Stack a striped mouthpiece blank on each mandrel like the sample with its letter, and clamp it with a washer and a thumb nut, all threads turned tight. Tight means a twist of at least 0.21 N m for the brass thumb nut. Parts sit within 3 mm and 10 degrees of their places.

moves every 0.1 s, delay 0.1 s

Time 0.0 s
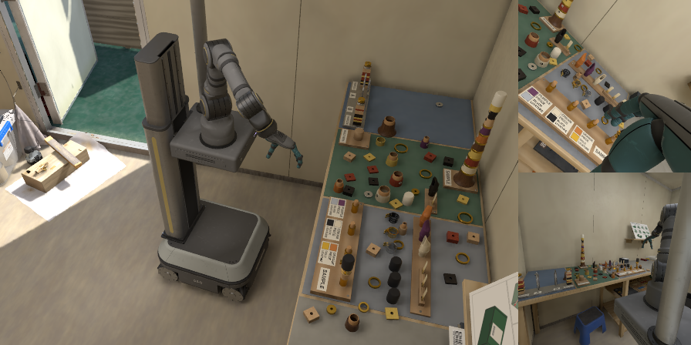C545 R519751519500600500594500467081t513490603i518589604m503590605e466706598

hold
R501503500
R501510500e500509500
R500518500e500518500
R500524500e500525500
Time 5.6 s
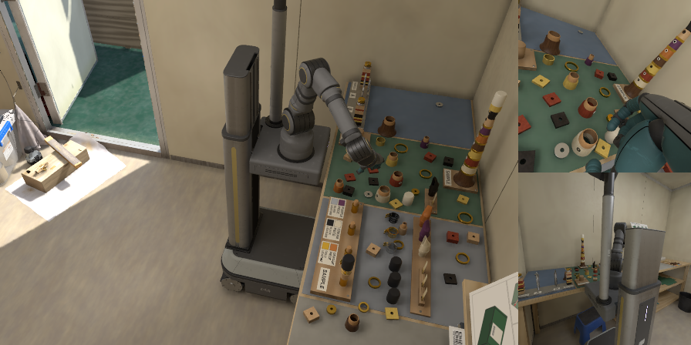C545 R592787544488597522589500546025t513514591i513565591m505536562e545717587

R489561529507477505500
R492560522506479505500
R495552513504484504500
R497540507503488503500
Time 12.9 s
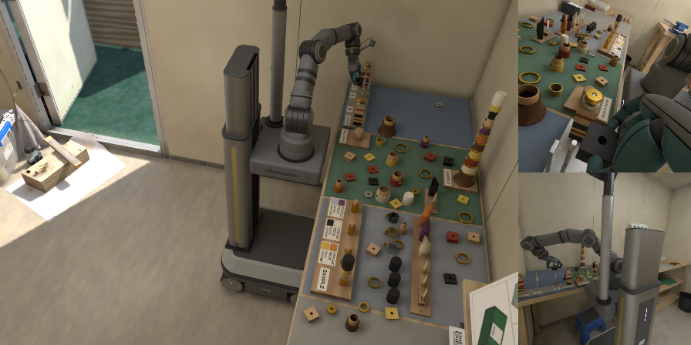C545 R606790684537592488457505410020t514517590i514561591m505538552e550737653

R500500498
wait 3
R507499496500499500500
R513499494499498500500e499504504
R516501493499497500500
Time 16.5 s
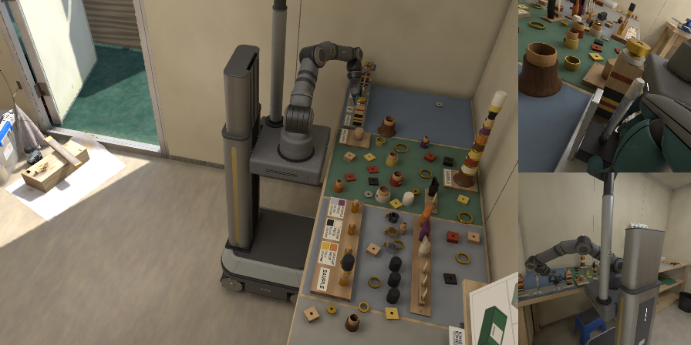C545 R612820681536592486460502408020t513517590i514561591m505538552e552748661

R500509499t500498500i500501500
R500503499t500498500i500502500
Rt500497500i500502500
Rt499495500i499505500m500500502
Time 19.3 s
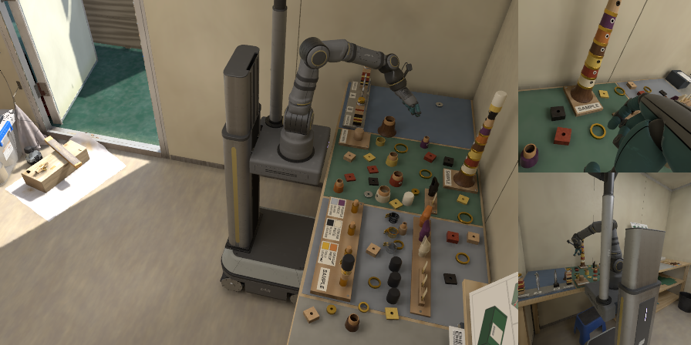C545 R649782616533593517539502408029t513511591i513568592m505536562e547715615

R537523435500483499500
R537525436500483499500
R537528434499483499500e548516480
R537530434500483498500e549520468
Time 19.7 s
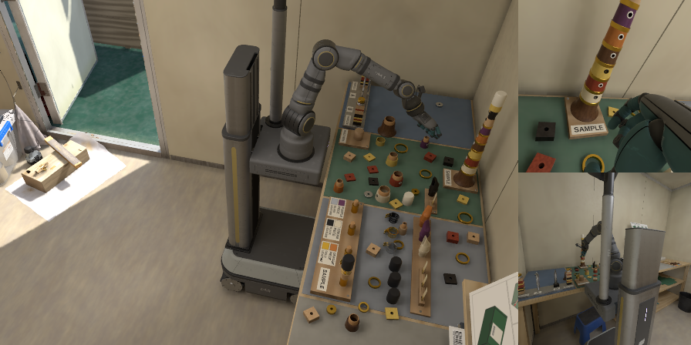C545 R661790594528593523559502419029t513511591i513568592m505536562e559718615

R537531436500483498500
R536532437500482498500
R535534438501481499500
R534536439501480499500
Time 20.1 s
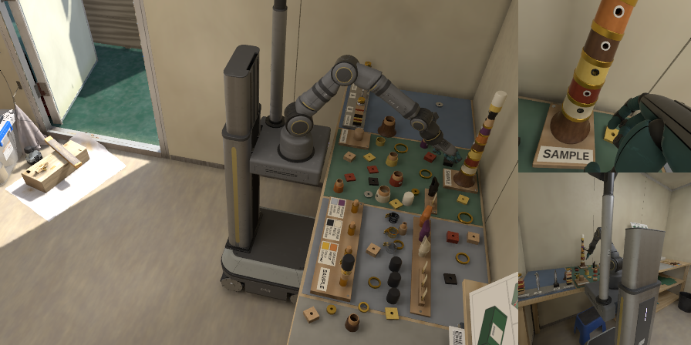C545 R674801571523593528576501435029t513511591i513568592m505536562e576727601

R532538443502479499500
R528537450501479498500
R520531464501481498500
R512524477501484498500
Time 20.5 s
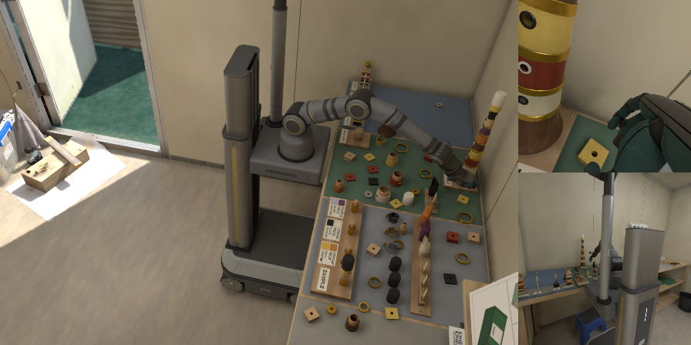C545 R686814551514593533590501457029t513511591i513568592m505536562e588747579

R505514489
R501506496501496499500
R500501499
hold
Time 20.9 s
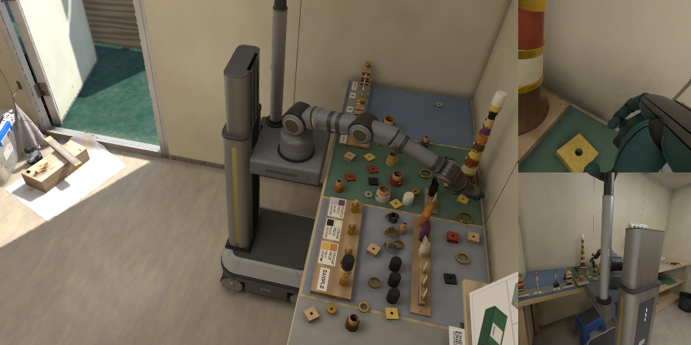C545 R688820545511593535596500471029t513511591i513568592m505536562e591763572

hold
R502511506
R503522512
R503527513
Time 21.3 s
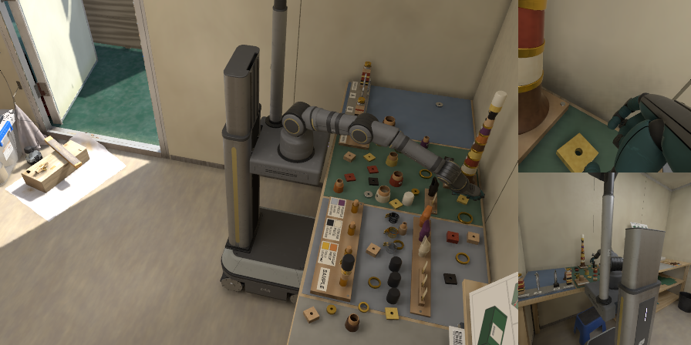C545 R689821545511593536596500471029t513511591i513568592m505536562e591763572

R502523509
R501515504
R501509501
R500504500
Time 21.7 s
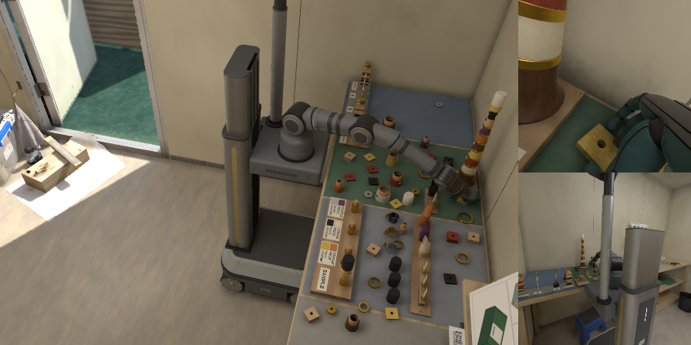C545 R690830549511593536596500471029t513511591i513568592m505536562e592766573

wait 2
R500502500t500503500i501497500
Rt500506500i501495500
R500501500
Ri500495500
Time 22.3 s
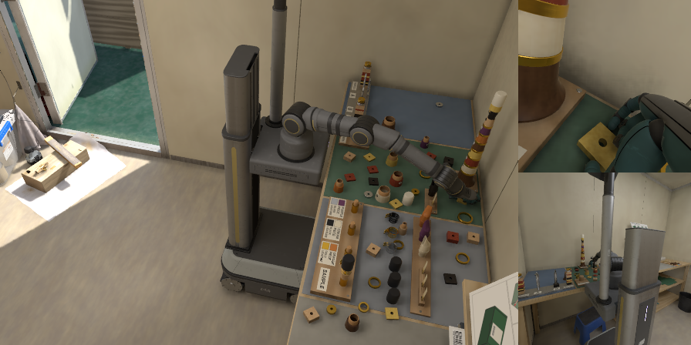C545 R690830549511593536596500471026t514512591i514566591m505536562e592766573

Ri500495500
Rt499499500i500498500
Rt500502499i501496498m500500498
R500499500t500506499i501494498m500500497
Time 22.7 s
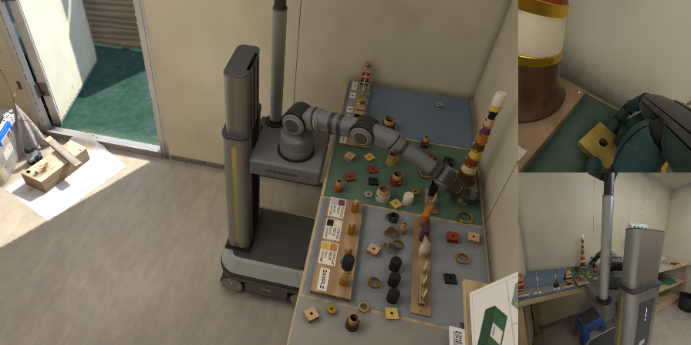C545 R690830549511593536596500471022t514515591i514562592m505536562e592766573

R499488500i501494498
R499473501500501500500m500500497
R495455507501505500500t500504500i500497500m500500497
R491443515501510500500
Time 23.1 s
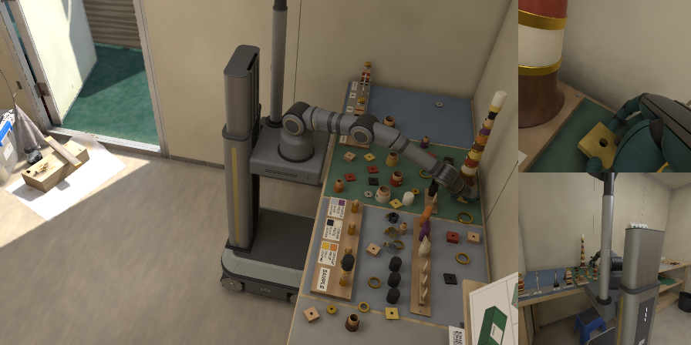C545 R690826549511593536595500470021t513516591i514561591m505536559e592763573

R483440528501514500500t501503499m500500497
R475444539501516501500t501504499i501495499
R468453548501516501500
R465461554501516501500t500505499i501494498m500501498
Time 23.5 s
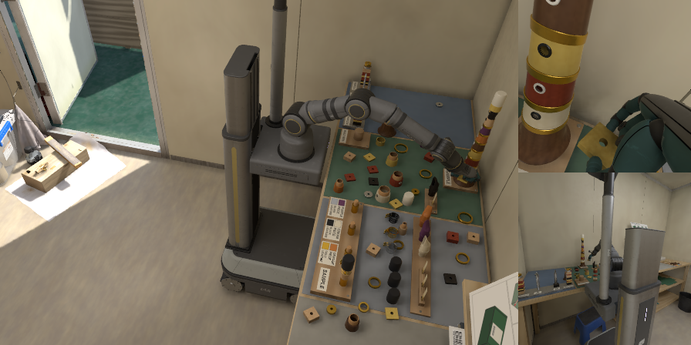C545 R685806558517592535590500456021t514516591i514562592m505536555e584740582

R463469557501515501500t501506499i501493498
R462475560501515501500t501507498
R461480560501514501500t501508498i501492497m500501499
R462483560501514501500
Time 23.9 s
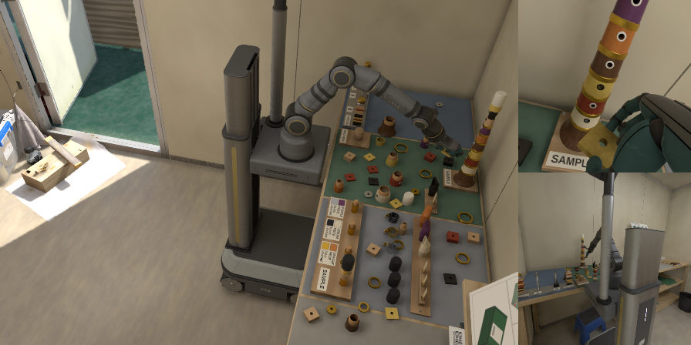C545 R672794578523592532579501439021t514516591i514561592m505537554e569722601

R462486561501514501500
R461489563501514501500
R460492563501514501500
R461493562500514501500
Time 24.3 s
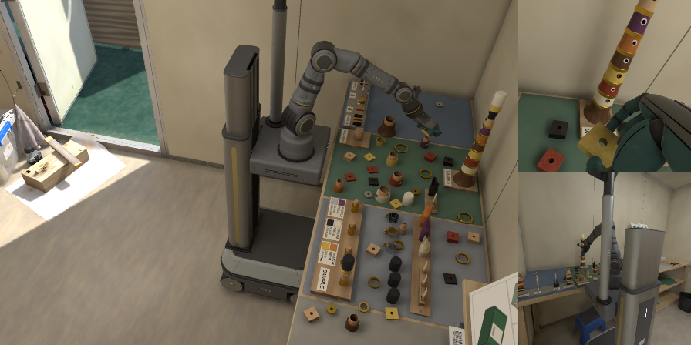C545 R658788601528592529567503426021t514516591i514561591m505538553e553716611

R461494562500514500500
R461494563500514500500
R461496564500515500500
R461498564500515500500
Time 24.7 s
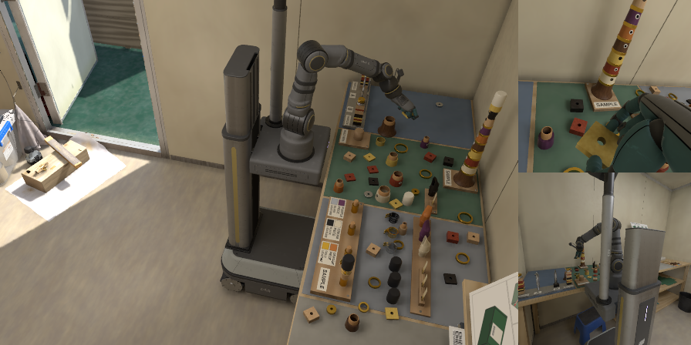C545 R643786624532591525553504415021t514517591i514561591m505538553e544714607

R460501564500515500500
R460502564500515500500
R460504564501516500500
R460506564501516500500
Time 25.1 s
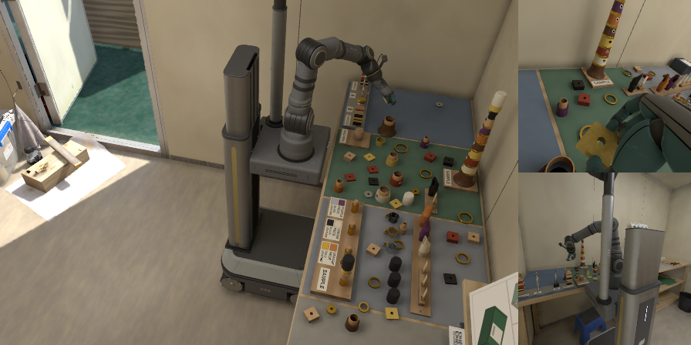C545 R629786647537591518536504407021t514517591i514561591m505538553e544715615

R461508563501518500500
R463511559501519501500
R471512545501518501500
R481512529501515500500
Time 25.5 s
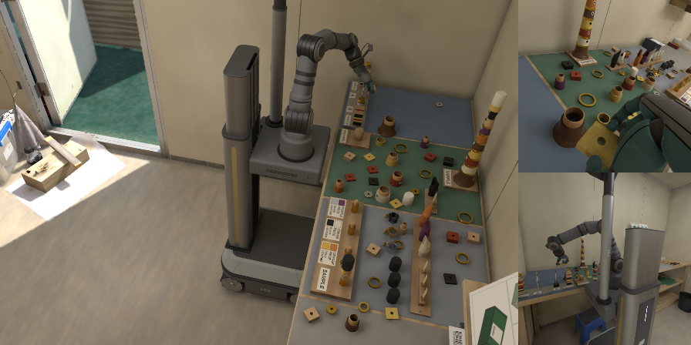C545 R615789671540591511514505401021t514517591i514561591m505538553e546720632

R491507513501510500500
R497503505t500505498i501495499
Rt500503499i500497500
Rm500499501
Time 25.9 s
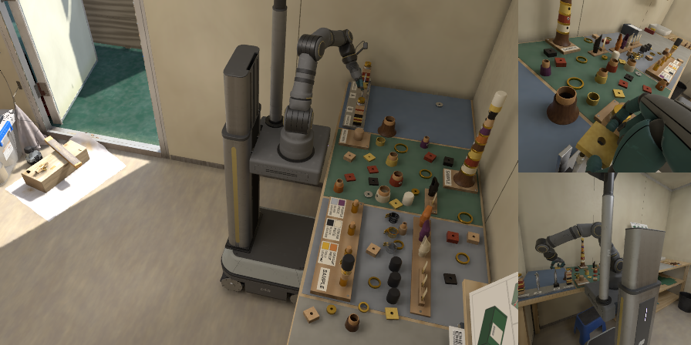C545 R609792678541591505500506400021t514517591i514561591m505538553e547724640

Rt500502499
hold
R504500501500503499500
R506500504499507498500
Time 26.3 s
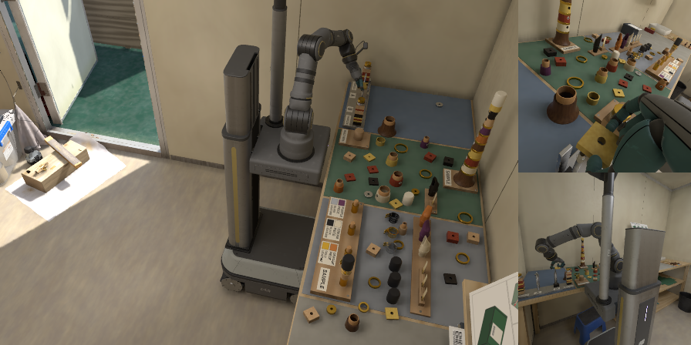C545 R609792679541591505500506400020t514517591i514562592m505537554e547724640

R508502506499510497500
R507505506499509497500
R505506503499506498500
R502507501
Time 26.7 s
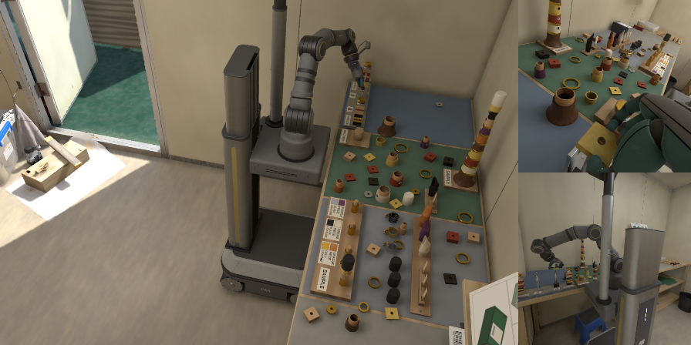C545 R612793680544590500490505401020t514517591i514562592m505537554e549728645

R501508500
R501510499
R500512499
R500514498
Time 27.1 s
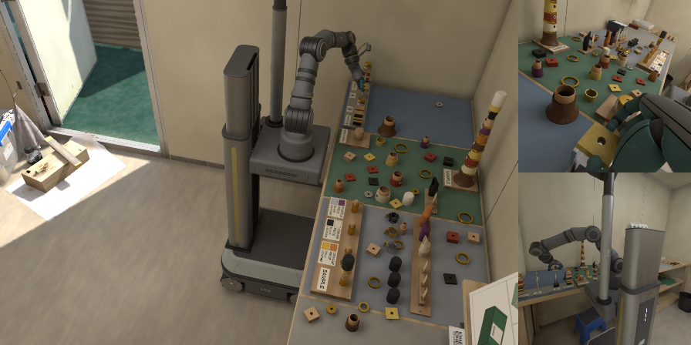C545 R612796681545589498487504401020t514517591i514562592m505537554e550730647

R500511498t500503499i501495498m500500501
Rt500504499i501494498m500501500
R500501498t500505499i501494498
R500500498t500506498i501494498m500500499
